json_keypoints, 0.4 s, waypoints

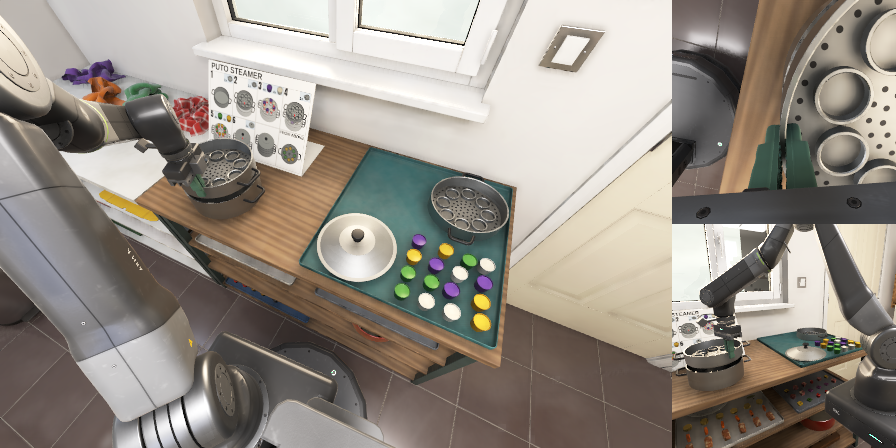R 388 -410 910, -3 0 -100, 29 -96 -1, 3. Base. Camera -142 -71 1446, 21 -55 -81, -93 -36 0
{"arm": {"points": [391.6, -410.2, 1030.4, 385.0, -398.9, 910.6, 391.7, -421.2, 910.4]}, "base": [0.0, 0.0, 0.000]}

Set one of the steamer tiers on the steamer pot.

{"arm": {"points": [390.8, -408.5, 1012.5, 385.5, -400.4, 892.4, 391.2, -419.6, 892.6]}}
